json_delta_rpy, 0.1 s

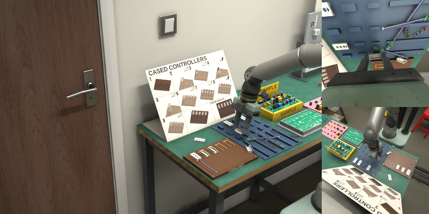R 443 85 40, -1 25 -97, -100 -2 0, 38. Camera -548 1130 857, 74 -50 -45, -56 -83 -2

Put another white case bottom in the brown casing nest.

{"arm": {"position": {"x": -4.4, "y": 27.1, "z": 0.6}, "rotation": {"roll": -3.5, "pitch": 0.0, "yaw": -0.2}, "grip": 0.29}}
